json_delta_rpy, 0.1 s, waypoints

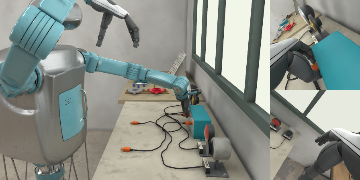R 378 -158 477, 0 0 -100, 100 0 0, 96, tips 15 -12 123, 21 106 124, 4 106 125. L 573 454 55, 17 6 -98, 18 -98 -3, 29, tips 13 -25 124, 21 -69 125, 6 -70 125. Base. Camera 616 -950 533, -22 95 -24, 97 22 -2

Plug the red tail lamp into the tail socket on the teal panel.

{"right": {"position": {"x": -0.3, "y": 0.1, "z": 0.3}, "rotation": {"roll": -0.1, "pitch": 0.1, "yaw": 0.1}}, "left": {"position": {"x": -1.9, "y": -1.0, "z": 5.0}, "rotation": {"roll": -0.3, "pitch": 0.4, "yaw": -0.5}, "grip": 0.38, "thumb": {"thumb_x": 2.3, "thumb_y": 3.7, "thumb_z": 0.7}, "index": {"index_x": 0.0, "index_y": -4.4, "index_z": 0.0}, "middle": {"middle_x": -1.4, "middle_y": -2.4, "middle_z": -0.1}}, "base": {"forward": -0.1, "left": 0.0, "turn_left": 0.0}}
